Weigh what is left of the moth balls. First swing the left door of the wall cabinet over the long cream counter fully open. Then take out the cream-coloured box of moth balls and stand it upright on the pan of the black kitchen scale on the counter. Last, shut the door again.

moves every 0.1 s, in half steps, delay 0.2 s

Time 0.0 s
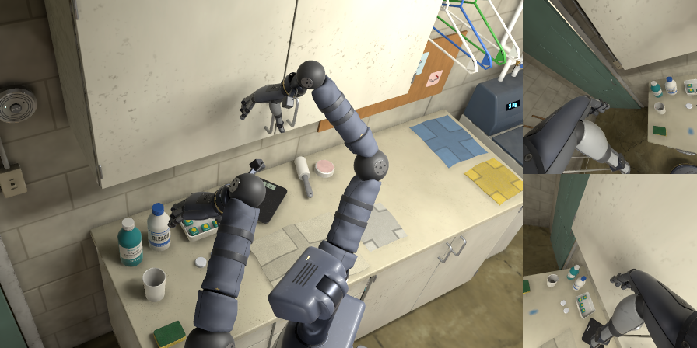C547 R533759538500600500408500540096t515488623i521606624m504606625r487607622l472604602e609766510 L498759444500600500592500460096t515512623i521394624m504394625r487393622l472396602e508747363

hold
Lt507496501i500497499m500499500
Lt537473501i501491496m500491499r500496499
Lt558443487i503475486m500478495r498487495l497496497
Lt550418467i505470479m500461483r496472485l494491493
L500500500t510412453i505470475m500465479r496469480l490484486
Lt486439464i503484485r497479484l491484485
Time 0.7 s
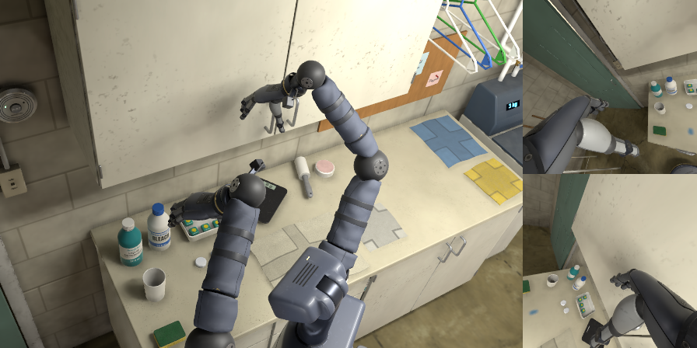C547 R533759538500600500408500540096t515488623i521606624m504606625r487607622l472604602e609766510 L498759444500600500592500460089t552488624i522385620m504384624r487388620l471395602e508747363

Lt479469482m501491491r498489489l493487487
Lt487490495i500497496l497495494
Rt500501500i500499500m500499500r500499500 Lt492495498l499497496
R498500499502498501500t500509501i500491501m500491500r500491500l500493504 L496504499
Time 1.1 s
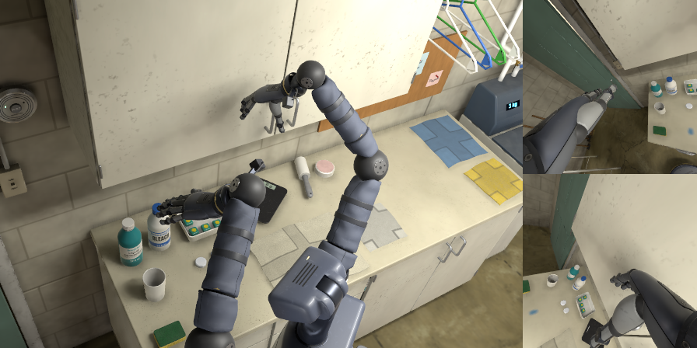C547 R533759538500600500408500540096t515488623i521606624m504606625r487607622l472604602e609766510 L498759444500600500592500460033t563401577i527358599m504349604r483358600l461380589e508747363

R496500500504494501500t500511501i500487501m500488500r500488500l500491505 L491508497502502501500i500499499l500500499
R494498504506490502500t500515501i500486501m500488500r500488500l501491504 L483518494505504504500i500499499
R488498508509484503500t500513500i500488500m500488500r500488500l501490504 L474526490507506505500t500499499
R485500512515478506500t500512500i500489500m500488500r500488500l500492503 L464536489510508508500i500499498
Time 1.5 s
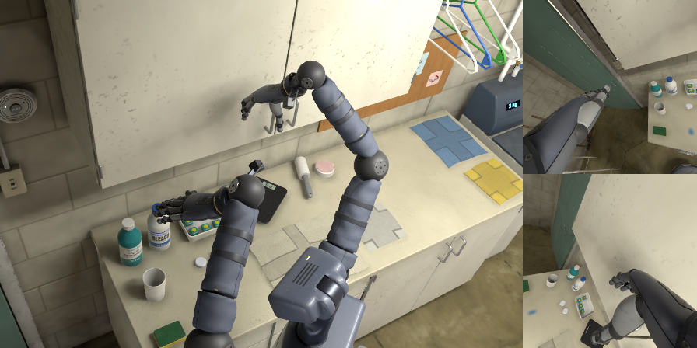C547 R533759539499600501407499538087t515496624i521597625m504599625r488599622l472599605e609766511 L497760444500600501592500460029t556397575i526359600m505347602r482355597l460377585e507748362

R483500513519472505500t500513500i500489500m500488500r500488500l500487502 L455544488512512509500
R484502515521468506500t500512500i500488500m500488500r500488500l500488500 L448554485514514509500t501500500
R485502518523466508500t500510500i500488500m500488500r500488500l500490499 L443560481517514511500i500499499e449536430
R487504517523466508500t500509500i500494500m500488500r500488500l500491499 L441562480517516513500i500499499e452542427
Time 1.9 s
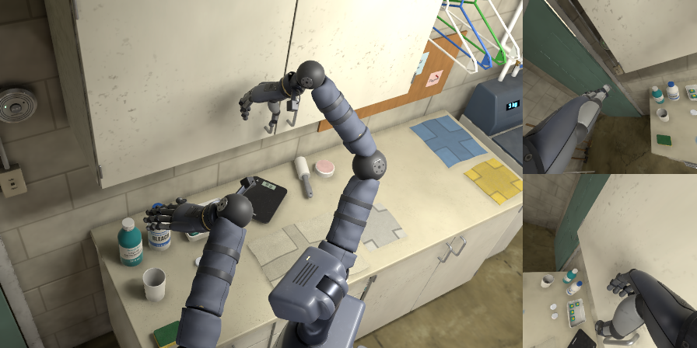C547 R530759541495599511403493522057t515511624i521582626m504584625r488584622l472586610e608768513 L490767442494600508588508454028t556396574i526359600m505347602r482355597l461378585e498751353

R490504516525466507500t500507500i500494500m500495500r500495500l500495500 L441560480517516513500t499500500
R494506517525466507500t500503500m500496500r500496500l500495500 L441562480519516511500i501499498
R496508518525466507500t500500499i500498500m500499500 L439564480521518512500i501498497
R500510517527466508500t500506499i500496499m500496499l500498500 L439564480523518513500
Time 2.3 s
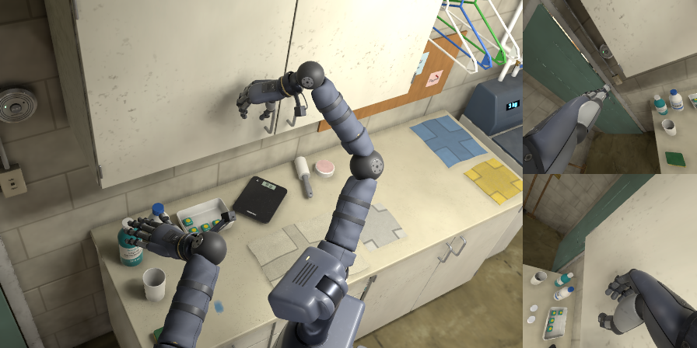C547 R527759546485595526401486494033t515523625i521571626m504570625r488570622l472573609e608773517 L477781438487597521581522446029t556396574i526359600m505347602r482355597l460378585e487761337

R505512517526468510500t500499500i500499500m500499500 L437562479525520513500
R513516516528468510500t500506499i500496499m500498499 L442564479525520513500i500499499e475584429
R520520516529468509500t501511497i500494498m500497499 L444566479524516511500e483582436
R533526514531472509500t500500501i500501500m500501500 L445566482521514508500e488578446
